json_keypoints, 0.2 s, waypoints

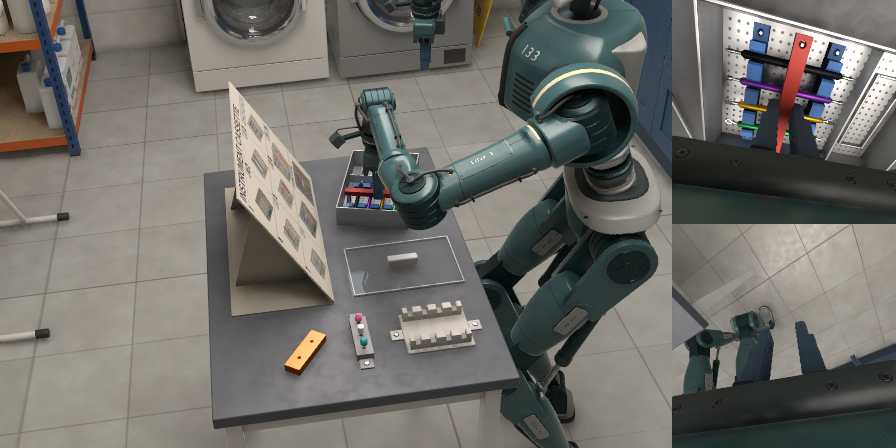R 292 -387 952, -1 0 -100, -14 -99 0, 26. L 406 13 858, 0 1 -100, -14 -99 -1, 13. Base. Camera 385 1587 1968, 6 -79 -60, -100 -3 -5
{"right": {"points": [292.9, -386.6, 1071.6, 295.6, -364.1, 951.5, 289.1, -409.9, 951.7]}, "left": {"points": [406.2, 11.8, 978.3, 404.1, -3.0, 858.1, 408.7, 29.6, 858.5]}, "base": [0.0, 0.0, 0.000]}

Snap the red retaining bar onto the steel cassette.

{"right": {"points": [293.2, -386.7, 1071.5, 295.8, -364.2, 951.4, 289.3, -410.0, 951.6]}, "left": {"points": [406.1, 11.9, 972.3, 405.0, 3.4, 852.2, 407.8, 23.2, 852.4]}, "base": [0.2, 0.1, 0.000]}
